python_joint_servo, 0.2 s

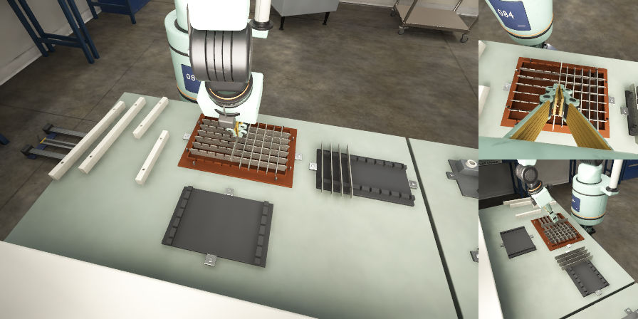R joints -22 39 130 16 36 7, 424 220 81, -43 0 -90, 1 100 0, 1. Torso joints 198. Camera 909 310 581, -60 -10 -79, -20 98 3
arm.servo_j([-0.387, 0.687, 2.263, 0.285, 0.622, 0.125])
arm.gripper.move(0.001)
torso.move(0.198)

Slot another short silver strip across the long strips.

arm.servo_j([-0.386, 0.688, 2.264, 0.288, 0.618, 0.122])
arm.gripper.move(0.000)
